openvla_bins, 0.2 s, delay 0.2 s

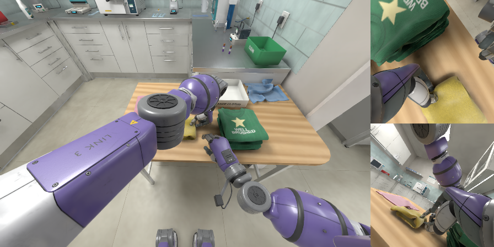R 78 77 483, -33 -12 94, -21 -96 -19, 16, tips 15 25 124, 15 69 125, 6 44 74, -10 40 66. L 41 7 615, -74 45 50, -67 -43 -61, 0, tips 15 -36 123, 16 -56 124, 6 -45 62, -11 -43 55. Base. Head 0 52. Camera 1308, 0 -62 -78

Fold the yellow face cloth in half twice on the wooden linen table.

128 128 128 128 128 128 44 128 128 128 128 128 128 128 128 128 128 128 128 126 123 121 126 134 124 0 128 128 128 128 128 128 128 128 128 128 128 128 128 128 128 128 128
